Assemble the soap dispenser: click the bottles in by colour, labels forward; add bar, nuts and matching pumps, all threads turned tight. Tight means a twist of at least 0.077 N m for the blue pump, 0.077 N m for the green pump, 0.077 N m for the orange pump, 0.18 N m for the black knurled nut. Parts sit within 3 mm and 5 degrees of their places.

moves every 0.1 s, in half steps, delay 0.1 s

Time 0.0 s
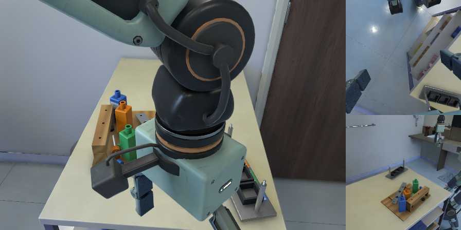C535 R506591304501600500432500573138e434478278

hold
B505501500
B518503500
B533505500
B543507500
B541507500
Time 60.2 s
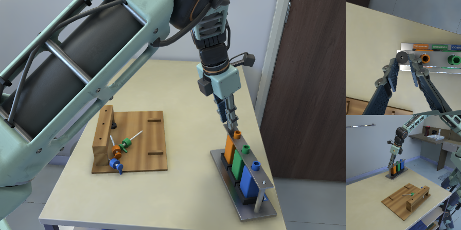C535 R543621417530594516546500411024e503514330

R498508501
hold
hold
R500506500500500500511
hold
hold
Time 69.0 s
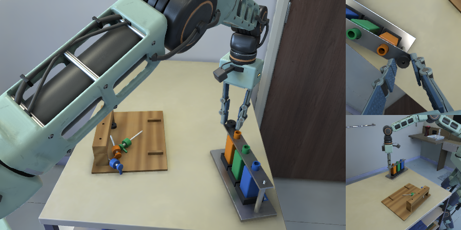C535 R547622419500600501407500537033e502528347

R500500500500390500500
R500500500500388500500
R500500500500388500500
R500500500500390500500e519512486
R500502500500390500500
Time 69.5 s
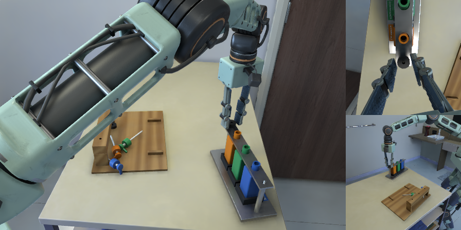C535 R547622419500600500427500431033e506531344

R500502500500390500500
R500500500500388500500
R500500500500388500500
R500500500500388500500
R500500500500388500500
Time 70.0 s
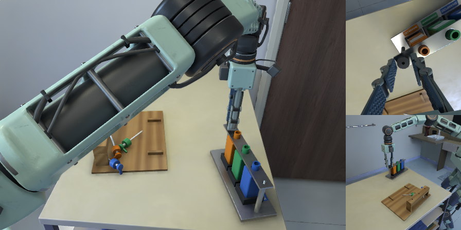C535 R547622419501600500523500403033e510533341

R499500498500398500490
R500500500500436500500
R500500500500486500500
R501500502500544500500e499502498
R500500500500590500500
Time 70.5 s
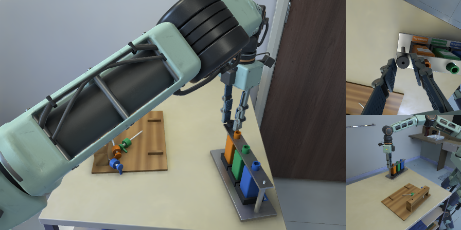C535 R547622419500600500537500407026e511535340

R500500500500608500500
R500500500500610500500
R500500500500612500500
R500500500500612500496
R500500500500610500500
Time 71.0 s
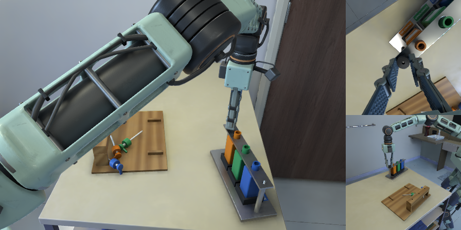C535 R547622419500600500448500415026e507532343

R500500500500612500500
R500500500500612500500
R500500500500612500500e491494509
R500500500500610500500
R500500500500610500500
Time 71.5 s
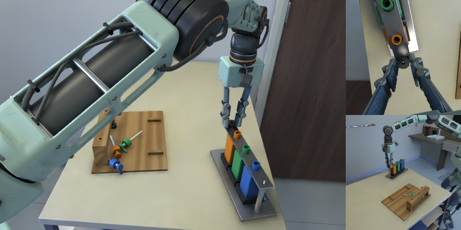C535 R547622419500600501400500501026e504529345

R500500500500612500500
R500500500498612501500
R500500500498610501500
R500500500500610500500
R500500500500612500500
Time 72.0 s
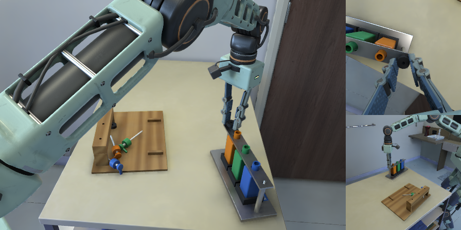C535 R547622419500600501459499591026e499527349

R500500500500610500500
R500500500499612498500
R500500500499610498500
R500500500500610500500
R500500500500610500500e488500511
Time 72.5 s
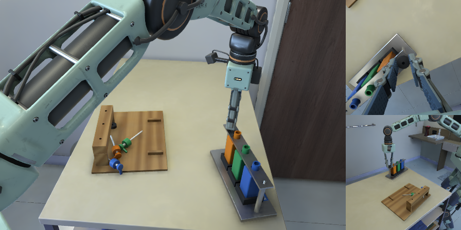C535 R547622419500600501558499582026e494526353

R500500500500612500500
R500500500500610500500
R500500500500610500500
R500500500497610500500
R500500500498612501500
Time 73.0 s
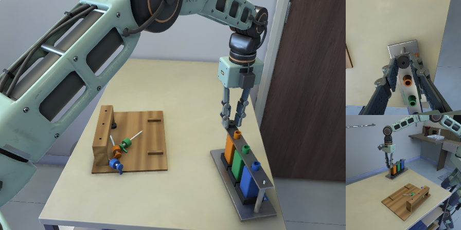C535 R547622419501600500600499492026e490526356

R500500500500604500500
R500500500500566500500
R500500500500524500500
hold
hold
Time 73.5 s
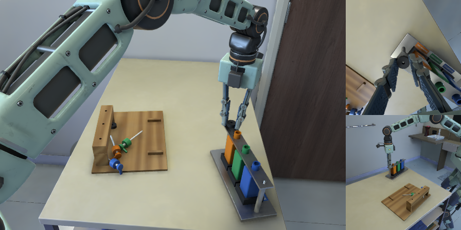C535 R547622419500600500589500454026e488527358

R500500500500498500510
R500500500500490500507
R500500500500454500500
R500498500500414500500
R502498499500394500500
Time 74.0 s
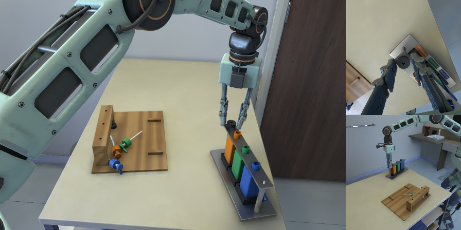C535 R547622419501600500600499496033e489526357

R502500499500390500500
R500502500500388500500e523496481
R500500500500388500500
R500500500500390500500
R500500500500388500500
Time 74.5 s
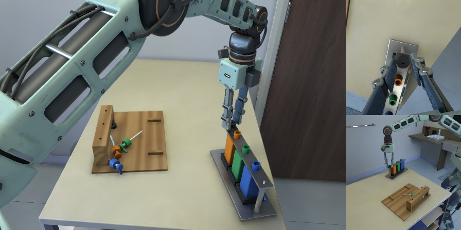C535 R547622419501600500563499578033e494526353

R500500500500388500500
R500500500500388500500
R500500500500390503500
R500500500498388501500
R500502500500390500500
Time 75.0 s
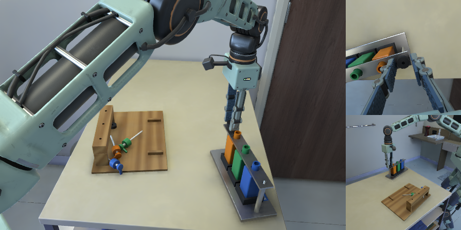C535 R547622419501600500455500589033e499527349

R498500501500388500500
R502500499500390500500
R500500500500388500500
R500500500500390500500e522512482
R500500500500390500500
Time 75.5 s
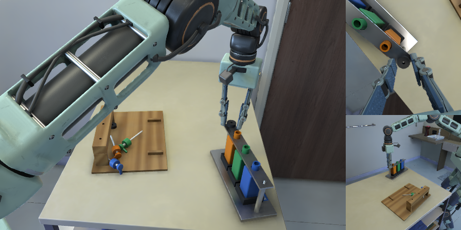C535 R547622419501600500400500507033e503528346

R502500499500390500500
R498500501500390500500
R498500501500388500500
R500500500500388500500
R502500499500390500500
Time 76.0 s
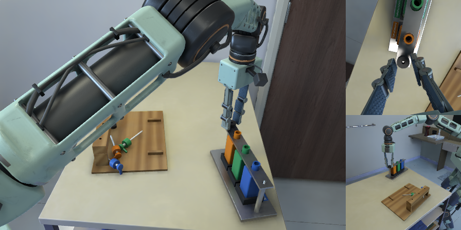C535 R547622419500600500435501424033e507531343

R500500500500388500500
R500500500500390500500
R500500500500388500500
R500500500500388500500
R500500500500396500490e516516491
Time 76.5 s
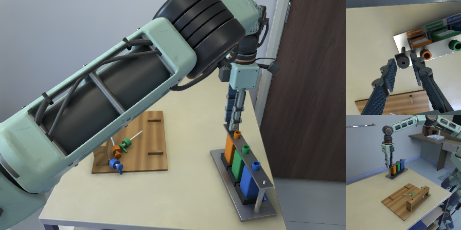C535 R547622419500600500533500406033e510534341

R500502500500438500500
R500502500500488500500
R500500500500544500500
R500500500500588500500
R500500500500608500500
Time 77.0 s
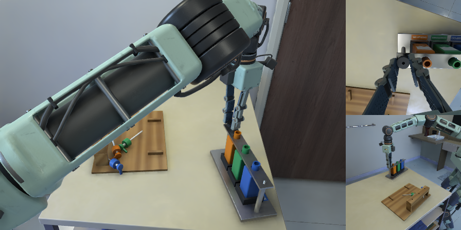C535 R547622419500600500518500402024e511534340

R500500500500612500500
R500500500500612500500
R500500500500610500500
R500500500500610500500
R500500500500610500500e490494510
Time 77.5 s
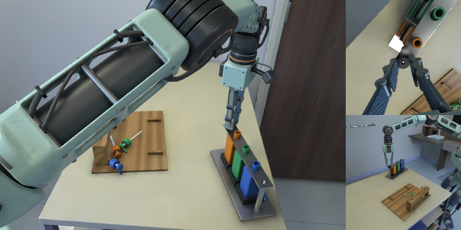C535 R547622419500600501432501427024e507531343

R500500500500612500500
R500500500500612500500
R500500500500612500500
R500500500500612500500
R500500500500612500500
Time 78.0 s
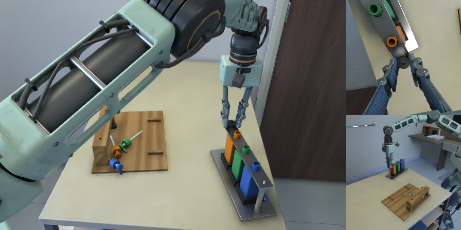C535 R547622419500600501402500522024e503528346

R500500500498610501500
R500500500498610501500e488498511
R500500500500612500500
R500500500500612500500
R500500500500610500500
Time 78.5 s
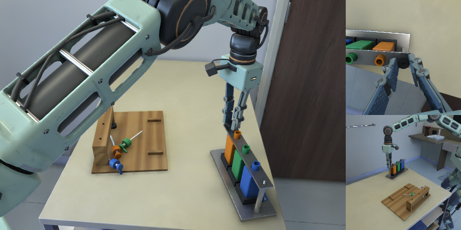C535 R547622419500600501479499598024e499527349

R500500500500612500500
R500500500499612498500
R500500500499612498500
R500500500500610500500
R502500499500610500500
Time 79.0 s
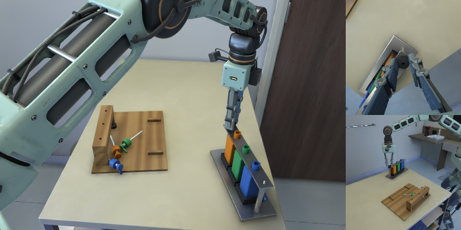C535 R547622419501600501573499568024e493526353

R500500500500610500500
R500500500500612500500e488500511
R500500500500610500500
R500500500500610500500
R500500500497604500500
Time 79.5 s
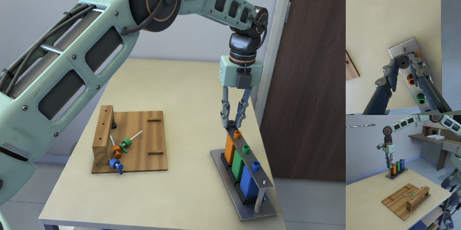C535 R547622419501600501598500482024e489526357

R500500500497566500500
hold
hold
hold
R500500500500498500508
R500500500500490500500
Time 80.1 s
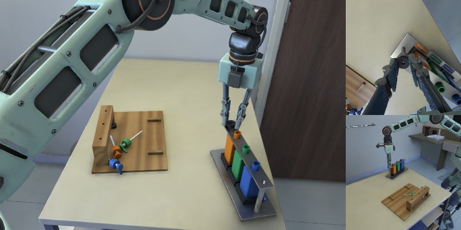C535 R547622419501600500589499455024e488527358

R500500500500454500500
R500500500500414500500
R502500499500394500500
R502500499500390500500
R500500500500390500500
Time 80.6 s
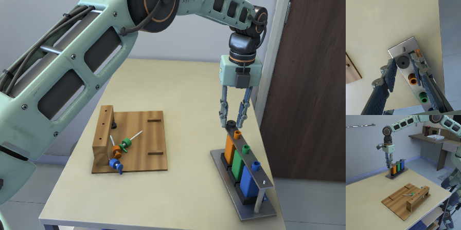C535 R547622419501600500599499517032e491526356

R500500500501388502500
R500500500501390502500
R500500500500390500500e523500481
R499500498500390500500
R500500500500388500500
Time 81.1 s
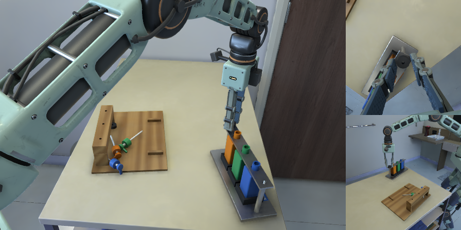C535 R547622419501600501536499593032e496526351

R500500500500388500500
R500500500500390500500
R500500500500390500500
R500500500500390500500
R500500500500388500500
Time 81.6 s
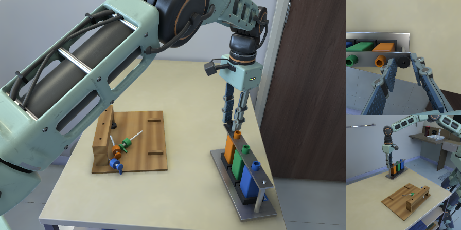C535 R547622419501600501438500578032e500527348

R500500500498388501500
R500500500500390500500
R498502501500388500500
R500500500500390500500
R500500500500390500500e519514486
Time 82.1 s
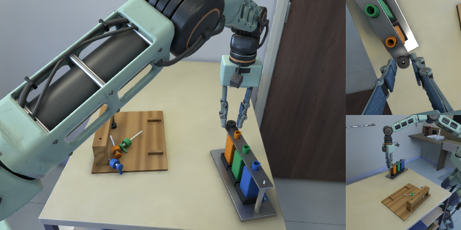C535 R546623419500600501401500486032e504529345

R500500500500390500500
R500500500500388500500
R498500501500388500500
R500500500500390500500
R502500499500388500500
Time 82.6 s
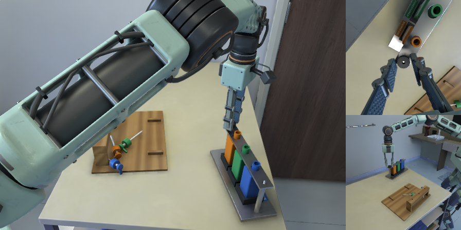C535 R547623419500600500471500404032e508532342

R500500500500388500500
R500500500500388500500
R500502500500398500491
R500502500500438500500e511512492
R500500500500486500500
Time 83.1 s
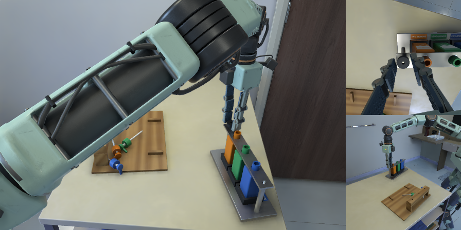C535 R547623419500600500554500416030e511535340

R500500500500544500500
R500500500500588500495
R500500500500608500500
R500500500500612500500
R500500500500612500500
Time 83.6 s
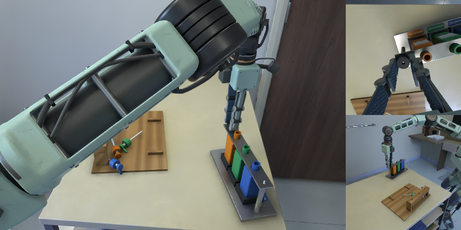C535 R547623419500600500487500401026e509533342

R500500500500612500500
R500500500500612500500
R500500500500610500500e490492507
R500500500500610500500
R500500500500610500500
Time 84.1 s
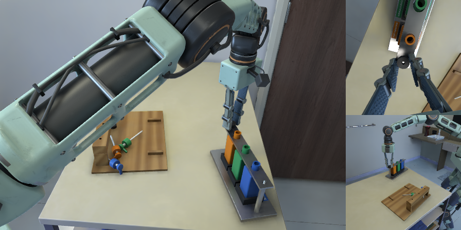C535 R547623419500600501413500452025e506530344

R500500500500612500500
R500500500498610501500
R500500500498610501500
R500500500500610500500
R500500500500612500500
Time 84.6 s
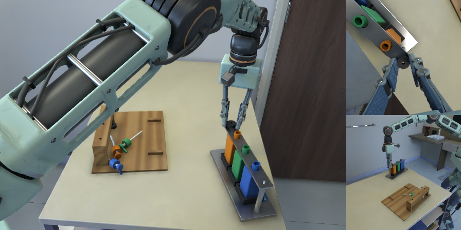C535 R547623419500600501414500551025e501527347

R500500500500610500500
R500500500500610500500e488496511
R500500500500610500500
R500500500500610500500
R500500500500610500500
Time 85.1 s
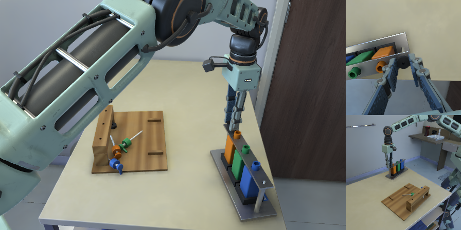C535 R547623419501600501510499600025e497526351

R500500500500610500500
R500500500500612500500
R500500500500612500500
R500500500498612501500
R500500500498610501500
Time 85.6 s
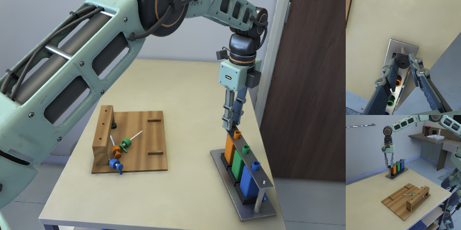C535 R547623419501600501586499551025e492526355

R500500500499610498500e489502513
R500500500499610498500
R500500500500602500500
R500500500500566500500
hold
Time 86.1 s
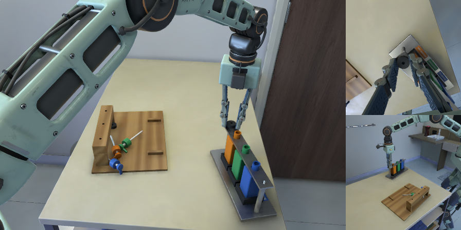C535 R547623419501600500590500456025e489526358

hold
R500500500500500500500
R500500500500500500510
R500498500500498500507
R500498500500490500500
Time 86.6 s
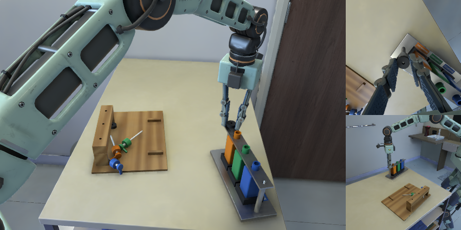C535 R547623419501600500589500455033e488526358

R500500500500454500500
R500500500500414500500
R502500499500394500500
R500500500500390500500
R500500500500390500500
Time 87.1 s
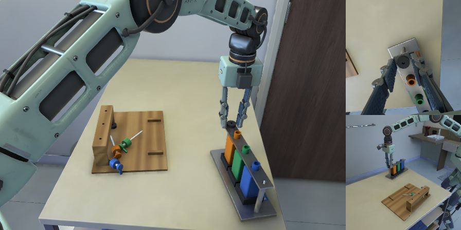C535 R547623419501600500596499526033e491526355

R500500500500388500500
R502500499500390500500
R500500500500388500500
R500502500500390500500
R500502500500390500500
